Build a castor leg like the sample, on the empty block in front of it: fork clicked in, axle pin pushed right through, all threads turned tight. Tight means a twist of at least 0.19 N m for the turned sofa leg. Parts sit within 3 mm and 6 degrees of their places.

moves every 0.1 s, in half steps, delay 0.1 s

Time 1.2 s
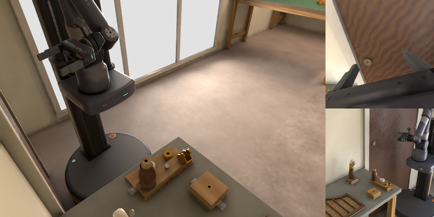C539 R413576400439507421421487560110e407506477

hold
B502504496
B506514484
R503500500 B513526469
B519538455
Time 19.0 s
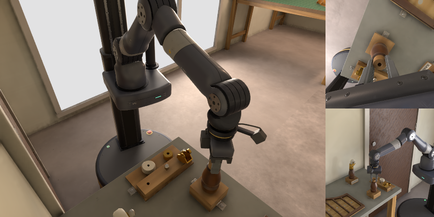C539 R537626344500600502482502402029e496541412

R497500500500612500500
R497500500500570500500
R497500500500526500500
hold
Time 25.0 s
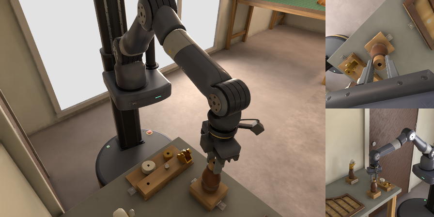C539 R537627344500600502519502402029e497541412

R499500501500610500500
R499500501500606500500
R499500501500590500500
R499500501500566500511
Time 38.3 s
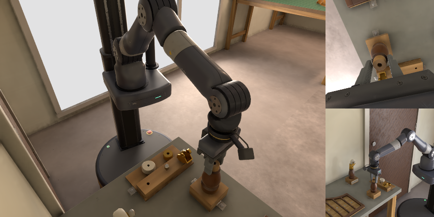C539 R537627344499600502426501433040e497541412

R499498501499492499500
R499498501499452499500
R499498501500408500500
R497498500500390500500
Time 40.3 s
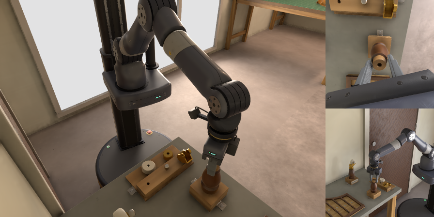C539 R537627344500600503539497592040e497541412

R499500501500386500500
R499500501499386499500
R499498501499384499500
R497498503499384499500
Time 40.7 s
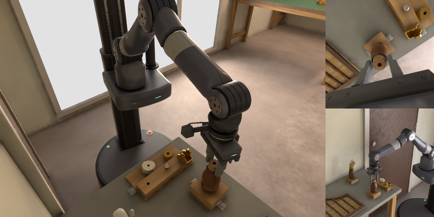C539 R537627344500600503456497590040e497542412

R499498501500386500500
R497498500500386500500
R497498500499388499500
R497498500499406499500
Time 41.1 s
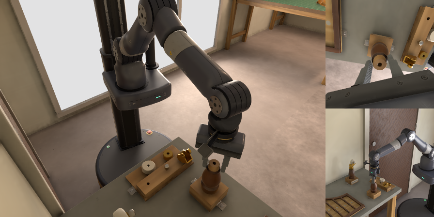C539 R537627344499600503403499524040e497542412

R499498501500432500460
R499498501500464500500
hold
hold
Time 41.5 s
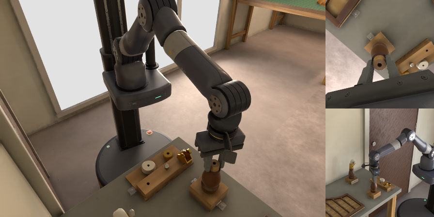C539 R537627344499600502404500473029e497541412

R499500501500508500500
R499500501500546500500
R499500501500588500500
R500500503500608500500
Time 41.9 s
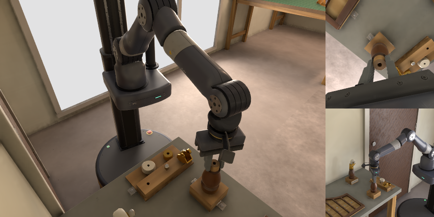C539 R537627344499600502401500486029e497541412

R500500503500614500500
R500500503500614500500
R500500503500612500500
R500500503500612500500
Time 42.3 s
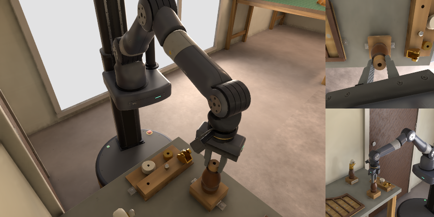C539 R537627344500600502423498564029e497541412

R500500503500612500500
R500500503500612500500
R500500503501612499500
R500500503501612499500
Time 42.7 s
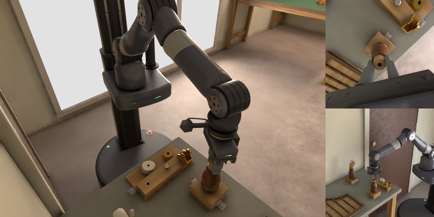C539 R537627344500600502496498600029e497541412

R500500503501612499500
R499500501501614499500
R500500500501614499500
R500500500501612499500
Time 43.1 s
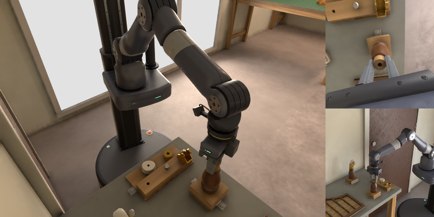C539 R537627344500600502572499569029e497541412

R500500500501610499500
R500500500501612499500
R499500501501612499500
R499500501501614499500
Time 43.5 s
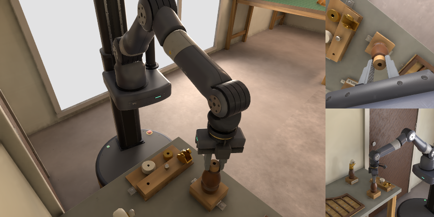C539 R537627344500600502600500494029e497541412

R499500501501614499500
R499500501501614499500
R499500501500610500500
R499502501500600500500
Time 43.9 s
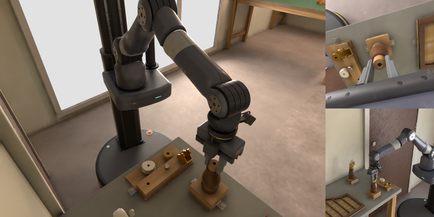C539 R537627344500600502561502421029e497541412

R499502501500588500500
R499500501500576500500
R499500501500566500500
R499500501500556500500
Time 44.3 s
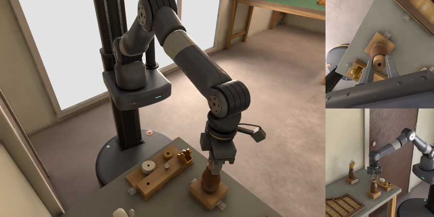C539 R537627344500600502500502400029e497541412

R497500500500548500500
R497500500500538500500
R499500501500528500500
R499500501500516500500
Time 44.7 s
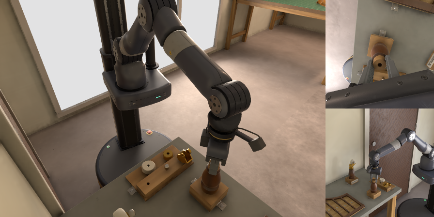C539 R537627344499600502465502406029e497542412

hold
hold
R496500501500514500500
R496500501500530500500
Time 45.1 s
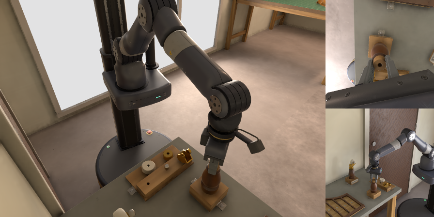C539 R537627344499600502459502409029e497542412

R497500503500536500500
R499500501500538500500
R499500501500526500500
hold
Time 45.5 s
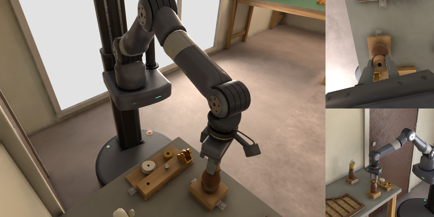C539 R537627344499600502439501420029e497541412

hold
R497500503500504500517
hold
hold
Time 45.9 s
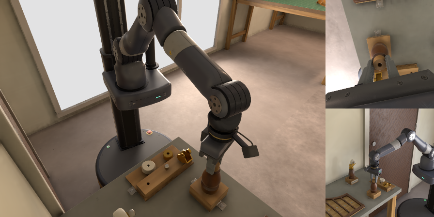C539 R537627344499600502436501423034e497541412

hold
R499494501
R497480500
R496464501500498500512
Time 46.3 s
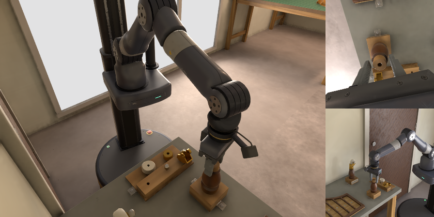C539 R537627344499600502435501424046e497541412

R487460513496490501500
R476470524493478504500
R466484534487450513500
R459498539482424521500
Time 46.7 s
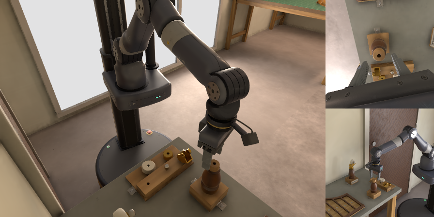C539 R534620346498600499442498419058e495536416

R461504537481408526500
R466506529482406527500
R472508526483404528500
R472508526485404530500
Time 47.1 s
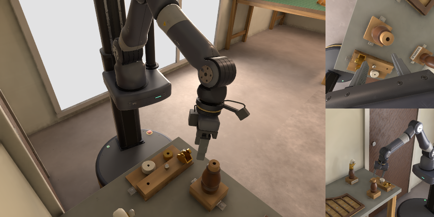C539 R526621353488597481503481402058e492525427

R473508527488402533500
R475510526489404534500
R478512526491404535500
R478512526491406535500
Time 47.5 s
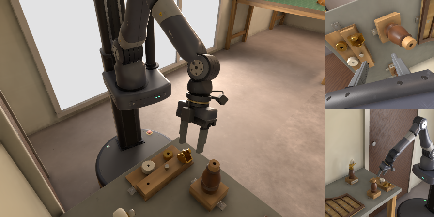C539 R521624359488591461572481433058e489519436

R476514527492406537500
R478514529491406538500
R478516529491406538500
R476520533490410533500
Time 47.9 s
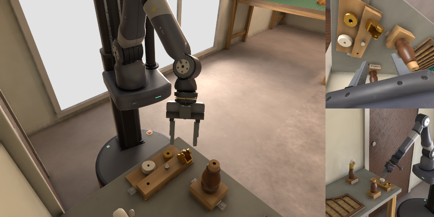C539 R516627364497586449600503499058e484515442

R468534544493424510500
R461548560497442486500
R460558564503458475500
R465564558505472474500
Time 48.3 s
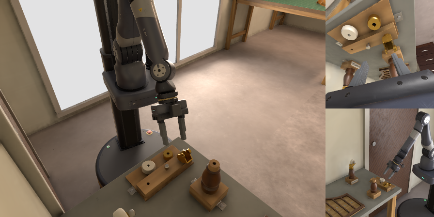C539 R509634374520583448584512552058e478513443

R479560538507482484500
R492544517506488497500
R499524504504494501500
R500508500
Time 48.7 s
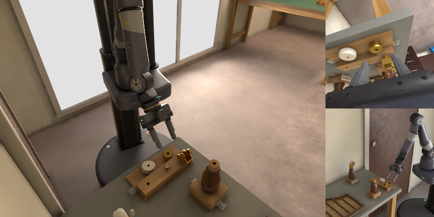C539 R504646382537582457575500566058e474517432

hold
hold
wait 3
R499498499
hold
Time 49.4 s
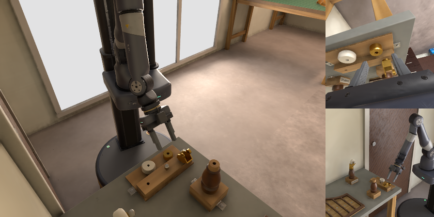C539 R504647382537583458575500566058e475518431

hold
hold
R499514496
R498530490
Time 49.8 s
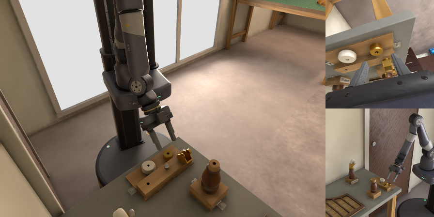C539 R504647382537582457575500566058e475518431

R501540484
R505542486
R507534490497500500500
R506524494
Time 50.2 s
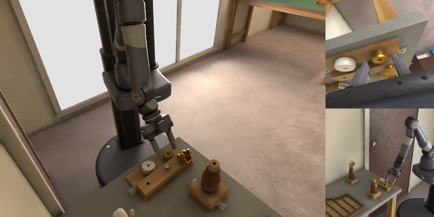C539 R505656379537583458575500566058e477524422

R503510497
hold
hold
R499500501500500500460
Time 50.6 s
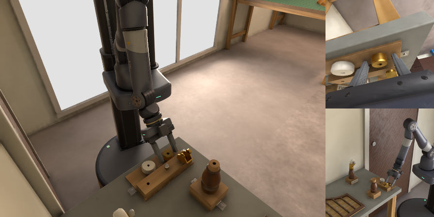C539 R506658378537582457575501566058e479527419

R499500501500500500460
R499498501500500500460
R499498501500500500460
R500500500500500500490
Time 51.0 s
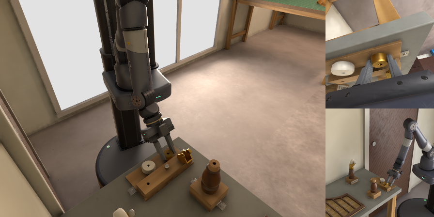C539 R506658379537582457575501566037e479527419

R500500500500500500490
R500500500500500500490
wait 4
R499484499
R499464499497502500500
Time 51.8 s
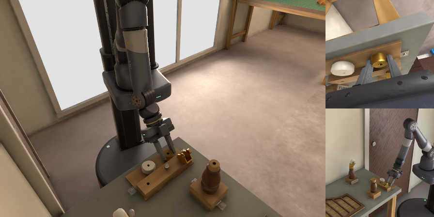C539 R506658378537582457575501566036e479527419

R500442497493506499500
R504426493490508499500
R510412484487510502500
R514404477487512504500
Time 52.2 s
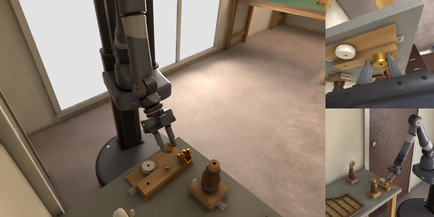C539 R507645377535580451578504563036e477519429

R524404467489508509500
R532410459487502513500
R540420450489500514500
R545432443492502511500
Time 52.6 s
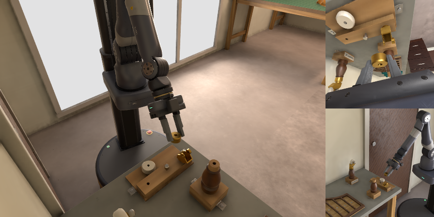C539 R513625369527577442580516558036e475511446

R552446436499510504500
R557458430506520497500
R560474430514528489500
R560486433520532480500
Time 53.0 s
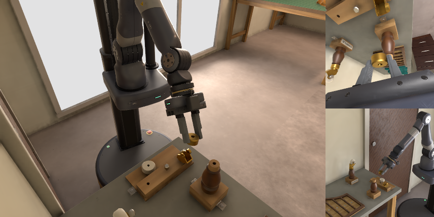C539 R525615355519579441585516550036e479512445

R553498443515524481500
R543508456508514486500
R529514470504506493500
R515514481503502497500
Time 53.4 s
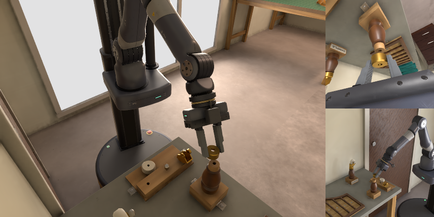C539 R536616344520582447593501537036e486518435

R504508493
R499502499
hold
hold
R499498501
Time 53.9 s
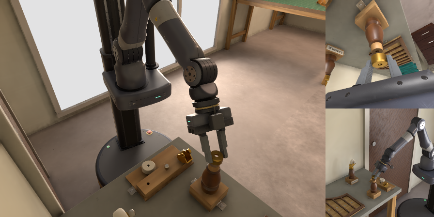C539 R537618342520583447593501536036e488521432

R499500501
R499510501
R499522501
R499526501
R499524501
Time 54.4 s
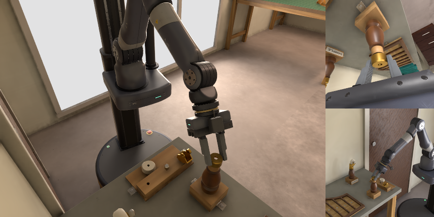C539 R537621342520583447593501536036e489522431

R499522501
R500520500
R499510501
hold
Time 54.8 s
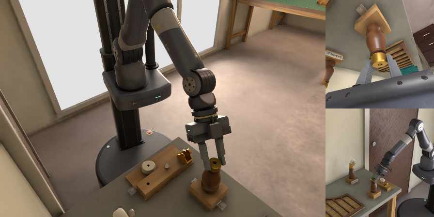C539 R537625342520583447593501536036e490523429

hold
R499500501500500500516
hold
hold
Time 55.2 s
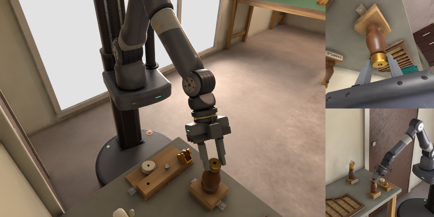C539 R537626342520582447593501536043e490524429

hold
R497490506
R494474511
R492464517
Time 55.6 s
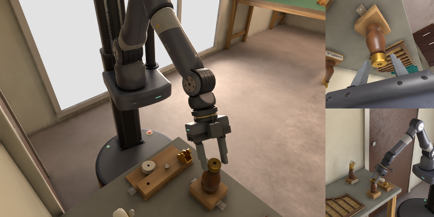C539 R537625343520583447593501536052e490523429

R489466523
R481482534507496507503
R465506553517490517500
R451530570530482527500
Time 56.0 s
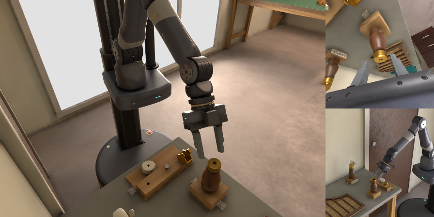C539 R534619349518585451592503539055e487519434

R442550583544472532500
R442560586553466529500
R447564580555468523500
R460556561544476515500
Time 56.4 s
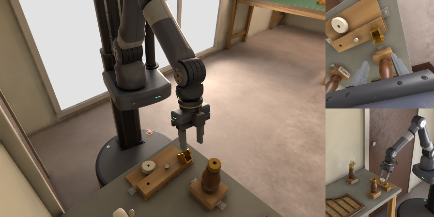C539 R522630366506598483581505559055e485519434

R476544538528486508500
R486528520514496505500
hold
hold
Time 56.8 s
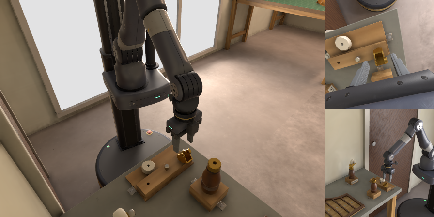C539 R518638373500600502575499566055e487523428

R499498501
hold
R497508503501500501500
R492526506503500503500
R492544506503500503500
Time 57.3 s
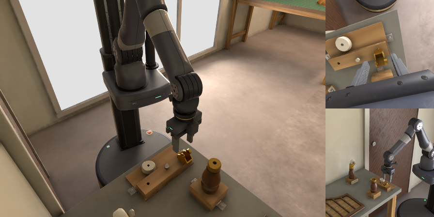C539 R517639374500600502575499566055e487523427

R493554504
R497550503
R499538501
R499524501
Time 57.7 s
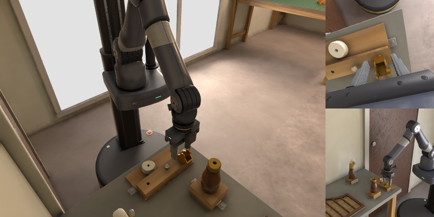C539 R516649374498600504575499566055e490528422

hold
hold
R499498501500500500460
R499498501500500500460
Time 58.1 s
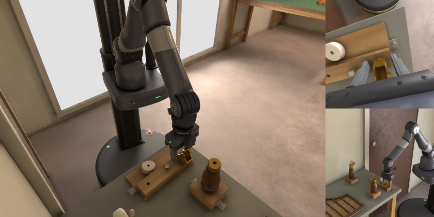C539 R516653375498600504575499566055e490529421

R499498501500498500460
R499498501500500500460
R499498501500500500467
hold
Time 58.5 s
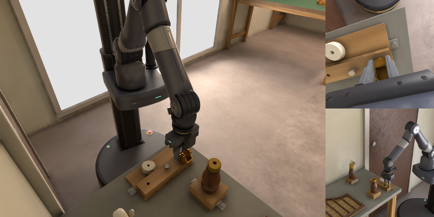C539 R516652374498600504575499566028e490529421

hold
hold
R500480503
R500456500501502499500
R501434499497512497500
